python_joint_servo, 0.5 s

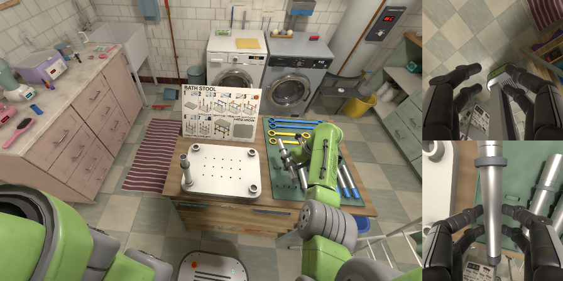R joints 16 -4 74 26 46 -113 96, 554 -292 106, 10 14 -99, 28 -95 -11, 21, tips 18 -19 145, 18 19 145, -18 19 145, -18 -18 146. L joints 78 -20 76 55 58 -146 125, 161 589 156, 0 -1 -100, 82 -58 0, 34, tips 18 25 147, 18 -25 147, -18 -25 147, -18 25 147. Torso joints 805. Base. Head 8 52. Camera 106 12 805, 61 8 -79, 14 -99 0
right.servo_j([0.283, -0.068, 1.290, 0.449, 0.808, -1.969, 1.669])
right.gripper.move(0.021)
right.move_thumb(0.018, -0.019, 0.145)
right.move_index(0.018, 0.019, 0.145)
right.move_middle(-0.018, 0.019, 0.145)
right.move_ring(-0.018, -0.018, 0.146)
left.servo_j([1.368, -0.347, 1.334, 0.957, 1.019, -2.544, 2.179])
left.gripper.move(0.034)
left.move_thumb(0.018, 0.025, 0.147)
left.move_index(0.018, -0.025, 0.147)
left.move_middle(-0.018, -0.025, 0.147)
left.move_ring(-0.018, 0.025, 0.147)
torso.move(0.805)
base.move(0.000, 0.000, 0.000)
head.move(0.137, 0.908)

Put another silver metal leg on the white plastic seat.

right.servo_j([0.389, -0.085, 1.153, 0.508, 1.491, -1.803, 1.003])
right.gripper.move(0.006)
right.move_thumb(0.018, 0.004, 0.134)
right.move_index(0.018, -0.013, 0.129)
right.move_middle(-0.018, -0.013, 0.129)
right.move_ring(-0.018, 0.015, 0.129)
left.servo_j([1.368, -0.354, 1.332, 0.968, 1.008, -2.535, 2.171])
left.move_ring(-0.018, 0.026, 0.147)
